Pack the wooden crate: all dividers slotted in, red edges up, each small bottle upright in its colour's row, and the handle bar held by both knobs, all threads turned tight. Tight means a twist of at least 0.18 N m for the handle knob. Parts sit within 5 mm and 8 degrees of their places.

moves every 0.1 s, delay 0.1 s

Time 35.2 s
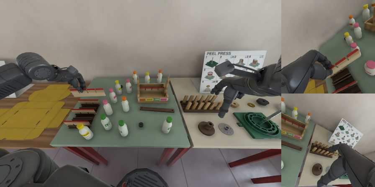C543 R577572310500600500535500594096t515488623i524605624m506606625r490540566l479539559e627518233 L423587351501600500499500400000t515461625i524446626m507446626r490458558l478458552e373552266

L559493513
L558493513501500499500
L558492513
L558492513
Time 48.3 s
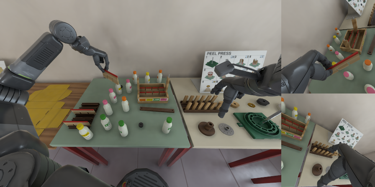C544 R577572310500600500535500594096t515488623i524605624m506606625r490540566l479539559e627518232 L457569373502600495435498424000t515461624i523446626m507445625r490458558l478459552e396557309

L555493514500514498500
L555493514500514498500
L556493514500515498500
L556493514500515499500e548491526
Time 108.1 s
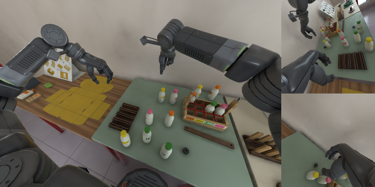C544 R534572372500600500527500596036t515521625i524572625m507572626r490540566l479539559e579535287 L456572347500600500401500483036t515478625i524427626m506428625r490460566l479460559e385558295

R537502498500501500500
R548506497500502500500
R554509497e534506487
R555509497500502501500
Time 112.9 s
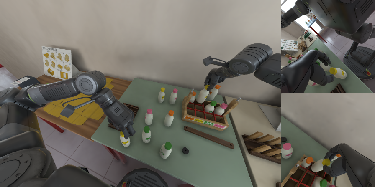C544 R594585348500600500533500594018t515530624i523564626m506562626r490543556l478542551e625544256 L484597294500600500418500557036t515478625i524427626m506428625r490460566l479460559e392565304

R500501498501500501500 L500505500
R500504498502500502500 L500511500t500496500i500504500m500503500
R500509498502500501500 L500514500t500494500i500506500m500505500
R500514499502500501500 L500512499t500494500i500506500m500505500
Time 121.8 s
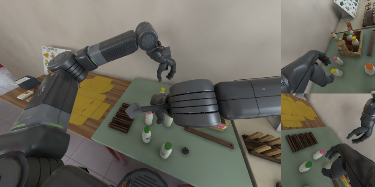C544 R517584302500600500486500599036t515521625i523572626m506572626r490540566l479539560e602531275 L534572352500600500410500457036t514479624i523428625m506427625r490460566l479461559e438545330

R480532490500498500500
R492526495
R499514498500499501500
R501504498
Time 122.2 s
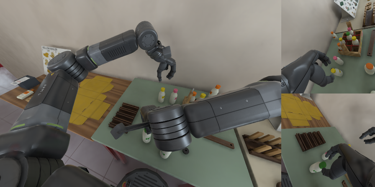C544 R509596299500600500483500599036t515521625i523572626m506572626r490540566l479539560e592535283 L534572352500600500410500457036t514479624i523428625m506427625r490460566l479461559e438545330

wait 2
R500499499
hold
R501500499
R502500499
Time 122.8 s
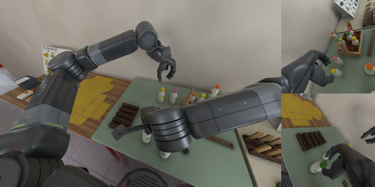C544 R509597299500600500482500598036t515521625i523572626m506572626r490540566l479539560e592536283 L534572352500600500410500457036t514479624i523428625m506427625r490460566l479461559e438545330

hold
hold
hold
R501505498
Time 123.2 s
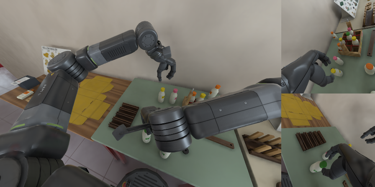C544 R509597299500600500482500598036t515521625i523572626m506572626r490540566l479539560e592536283 L534572352500600500410500457036t514479624i523428625m506427625r490460566l479461559e438545330

R501511498t500504500i500497500m500497500
R500514498t500506500i500494500m500494500
R500512499
R500507499t500505500i500494500m500494500
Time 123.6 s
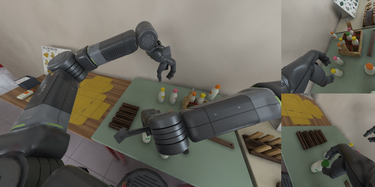C544 R510602298500600500482500598026t515527625i523567626m506567626r490540566l479539560e592539284 L534572352500600500410500457036t514479624i523428625m506427625r490460566l479461559e438545330

Rt500505500i500494500m500494500
Rt500505500i500494500m500494500
R501500499t500500499i500494500m500499500
Rt500506498i500498499m500498498
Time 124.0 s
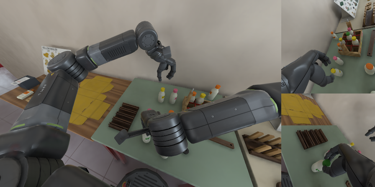C544 R509603299500600500482500598019t515528625i524562626m506563626r490540566l479539560e592540284 L534572352500600500410500457036t514479624i523428625m506427625r490460566l479461559e438545330

Rt501511497i499497498m500496498r500501498l500501498
Rr500500497l501500497
Rr500500497l501501497
Rr500500497l501501497
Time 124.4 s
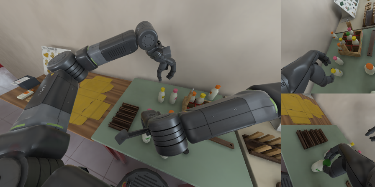C544 R510603299500600500482500598018t515529624i524562625m506563626r490540564l479539557e592540284 L534572352500600500410500457036t514479624i523428625m506427625r490460566l479461559e438545330

R501497498r500500497
R501486499
R503471499i500495499m500495498r500500497l500500498
R508456500501501500500l500500498e510472486
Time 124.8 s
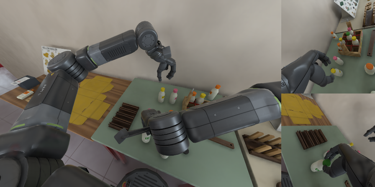C544 R510598299500600500482500598018t515530624i524563625m506563626r490540560l479540554e593537283 L534572352500600500410500457036t514479624i523428625m506427625r490460566l479461559e438545330

R515449501500502500500t501510498m500494498r500501497l500500498
R526449503500504500500t501512497i499495498l500501498
R536456505500505500500
R546468507500506500500m500494497r499501499
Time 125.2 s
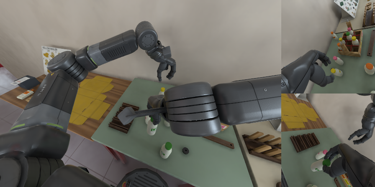C544 R518580300500600500486500599017t516530624i524562625m506563626r490541557l479541552e599528276 L534572352500600500410500457036t514479624i523428625m506427625r490460566l479461559e438545330

R552477509500507500500l500501499
R555486510500508500500
R557490512500508499500r500502499 L501499497
R556492514500508499500e531510465 L502501488
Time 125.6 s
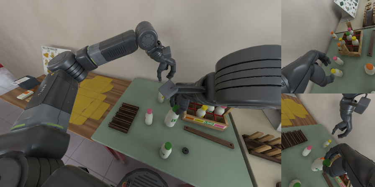C544 R539572304500600500497500600017t516530624i524562625m506563625r490542556l478542551e615529262 L534572352500600500410500457036t514479624i523428625m506427625r490460566l479461559e438545330

R554492517500508500500e525510468 L504504478
R553492521500509500500e520510473 L507510465
R552493524500509499500e515510479 L510516455
R550492527500508499500e511508484 L511520451
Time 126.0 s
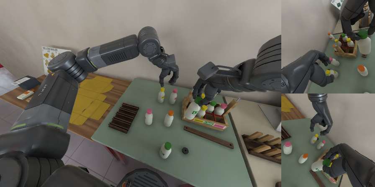C544 R562569312500600500508500600017t516530624i524562625m506563625r490543556l478542551e627534249 L536576341500600500410500457036t514479624i523428625m506427625r490460566l479461559e438546331

R549492529500508500500e508508489 L510523452
R547492531501508500500e503505496 L508530460499501500500
R546492533501508499500e501503500 L506537470
R544492536501508499500e497501507 L503536482
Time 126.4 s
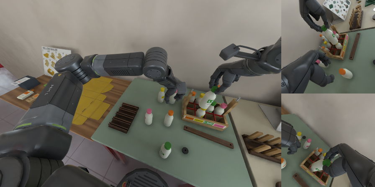C544 R582566325499600500520500598017t516530624i524562625m506563625r490543556l478542551e630537245 L540587324500600500410500457036t514479624i523428625m506427625r490460566l479461559e441548332

R542493537500508499500e495501511 L500527492500500500500
R540500536500508499500e494502513 L499515497
R535511532501507499500
R523529521501505500500
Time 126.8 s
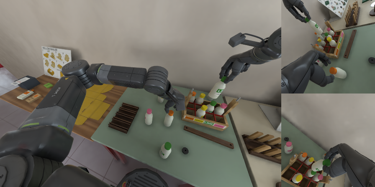C544 R602567342500600499532501595017t516530624i524562625m506563625r490543556l478542551e628538249 L541597320500600500410500457036t514479624i523428625m506427625r490460566l479461559e443554332

R510544510
R502544502
R499532499
R498516499
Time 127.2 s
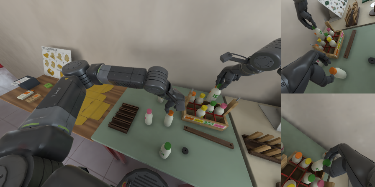C544 R605584344500600500533501594017t516530624i524562625m506563625r490543556l478542551e629546249 L541597320500600500410500457036t514479624i523428625m506427625r490460566l479461559e443554332

hold
R498499499
R498499499
hold
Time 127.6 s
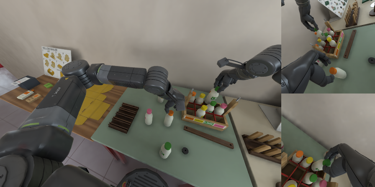C544 R605585344500600500533500594017t516530624i524562625m506563625r490543556l478542551e629547249 L541597320500600500410500457036t514479624i523428625m506427625r490460566l479461559e443554332

hold
R498498499
R497497500 L498500500
hold
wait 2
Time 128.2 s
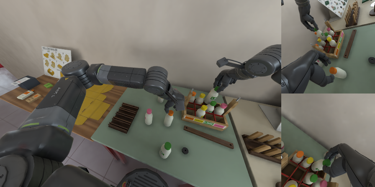C544 R604585345500600500533500594017t516530624i524562625m506563625r490543556l478542551e629547250 L541597320500600500410500457036t514479624i523428625m506427625r490460566l479461559e443554332

R500501498499501499500e499497501 L499505499
R500505498e499497501 L499511499t501498500i500502500m500503500
R499510499499500499500 L498513499t501496500i500504500m500505500
R499515499 L498512499i500504500m500505500
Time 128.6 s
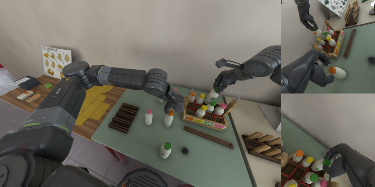C544 R604587344501600499534501594017t516530624i524562625m506563625r490543556l478542551e629547250 L541600320500600500410500457035t515479624i523428625m506428625r490460566l479461559e443555332

R499523499 L499507499t500497500i500504500m500505500
R499529499 Lt500497500i500504500m500505500
R499526499 Li500504500m500505500
R499519499t501509498i499496499m500496499 L499499499t500497500i500504500m500505500
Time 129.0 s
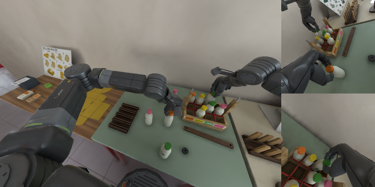C544 R604598344501600498534501594017t516530624i524562625m506563625r490543556l478542551e630552250 L541603320500600500410500457024t515474624i523434625m506436625r490460566l479461559e442557332

R499510499500500500500t500503500i500499500m500499500 Lt500497500i500504500m500505500
Rt500499500i500501500m500501500 Lt500501500i500504500m500500499
Rt500499500i500501500 L499500500t499500500i500501500m500502499
R499497499t500498500i500502500m500502500 Lt500495499m500503499
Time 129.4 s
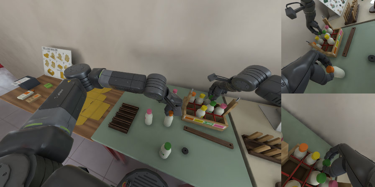C544 R604601344501600498534501594020t516528625i524563625m506564625r490543556l478542551e630553250 L541603320500600500410500457021t515474624i524438626m506438625r490460566l479461559e442557332

R499487500t500498500i500502500m500502500 Lt501490498i500502499m500505499r500500497l500500498
R501477502 L499497499l501500497
R511477512t500494500i500507500m500507500r500498502l500499502 L500487499500504500500i499504499m499505498r500500497
R523484524r500497504l500499503e492493513 L503475500500508499500r500500497l501499497
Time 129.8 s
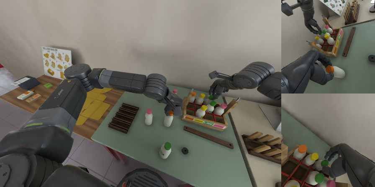C544 R605596345501600498534501594025t516526625i524566625m506566625r490543556l478542551e629551251 L541603320499600500409499458019t515472624i524438625m507439626r490460563l479461557e442557332

R532494533501500500500i499505500r500498507l501498506e489497518 L509465503500512499500t500491498m500506498
R535501537l500499504 L516462505500516500500r500500497l500500498
R535504537502500500500r500499503l500500502 L524465506500518500500t501489498i500505499m500506498r500499497l500500498
R534505535r500500502l500500502 L529471507500519500500t501489497l500500498
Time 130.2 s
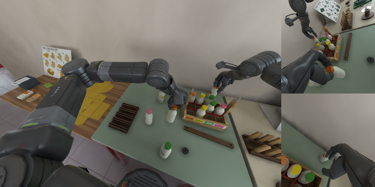C544 R617594357501600498534501594035t515521625i524572625m506572626r490540562l478540556e625550257 L545591322500600500404500472018t515472624i523438625m507439626r490460560l479460554e445552332

R527506527r500500502 L533478508500519500500i499505498r500499498l500499498
R517506518r500500502 L534482509500518499500
R508504509l500500501 L535485509500518499500r499499498l500499499
Rr500500501 L535487509501518499500
